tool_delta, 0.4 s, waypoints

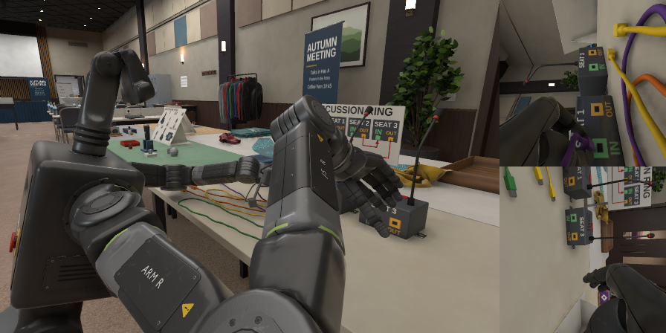R 228 200 451, 60 74 -29, 44 0 90, 96, tips 15 -12 123, 21 106 124, 4 106 125, -13 107 122, -28 104 102. L 199 306 898, 71 49 51, -69 32 65, 3, tips 12 -34 125, 16 -58 127, 6 -45 63, -10 -43 56, -22 -42 51. Base. Camera 365, 0 24 97, 100 0 0

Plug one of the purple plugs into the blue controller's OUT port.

R500500501t500500500 L499504477500510512497t504485496i502514495m500500500r500500500l501500501
